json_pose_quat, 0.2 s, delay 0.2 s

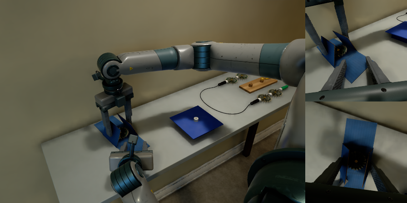R 654 -77 42, 0 0 -100, -18 -98 0, 80. L 557 -57 18, 56 -69 -45, -78 -63 0, 58. Base. Camera 109 374 640, 52 -63 -57, -78 -62 -3
{"right": {"position": [0.654, -0.077, 0.042], "rotation": [0.001, 0.996, -0.091, -0.001], "gripper": 0.080}, "left": {"position": [0.557, -0.057, 0.018], "rotation": [0.225, 0.769, -0.366, 0.473], "gripper": 0.058}, "base": [0.000, 0.000, 0.000]}

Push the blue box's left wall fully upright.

{"right": {"gripper": 0.068}, "left": {"position": [0.557, -0.056, 0.010], "rotation": [0.220, 0.775, -0.369, 0.464]}}
